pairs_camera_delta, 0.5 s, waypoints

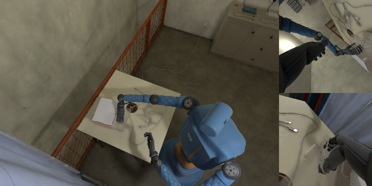R -164 237 1687, -3 53 85, -11 84 -53, 59, tips 17 8 121, 27 84 125, 6 84 124, -16 84 121. L 17 357 1369, -86 -45 24, -51 73 -46, 0, tips 67 -95 79, 27 -80 104, 6 -85 111, -16 -79 105. Camera 2377, 3 -52 -85

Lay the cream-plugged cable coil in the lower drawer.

R: position x=-3 y=+12 z=-5 rotation rx=-0.1 ry=+0.4 rz=+0.5 grip=+10 thumb thumb_x=+2 thumb_y=-10 thumb_z=-2 index index_x=+0 index_y=+0 index_z=+0 middle middle_x=+0 middle_y=+1 middle_z=+0 ring ring_x=-1 ring_y=+10 ring_z=-1 | L: index index_x=+0 index_y=+0 index_z=+0 middle middle_x=+0 middle_y=+0 middle_z=+0 ring ring_x=+0 ring_y=+0 ring_z=+0
